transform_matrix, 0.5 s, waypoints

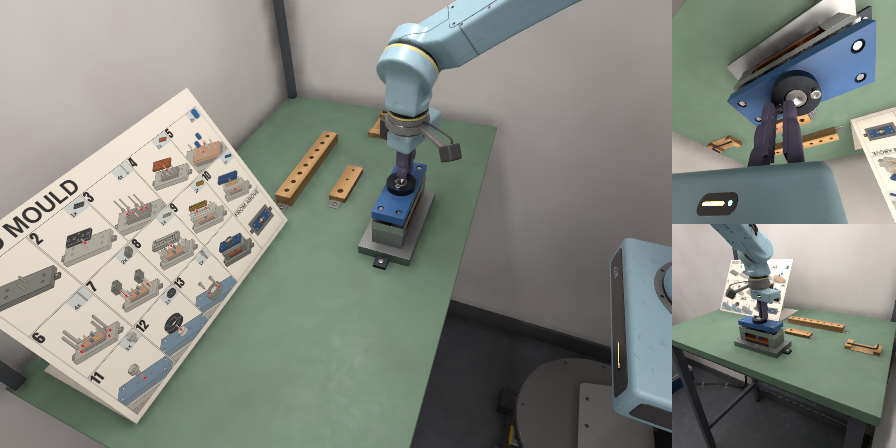R 587 23 123, 0 0 -100, 27 96 0, 9. Camera 440 576 570, 33 -62 -71, -91 -41 -6
matrix: -0.962 0.272 0.004 0.587 0.272 0.962 -0.001 0.023 -0.004 0.000 -1.000 0.123; gripper: 0.009

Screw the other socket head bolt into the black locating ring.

matrix: -0.177 0.984 0.003 0.591 0.984 0.177 0.002 0.020 0.001 0.003 -1.000 0.123; gripper: 0.006
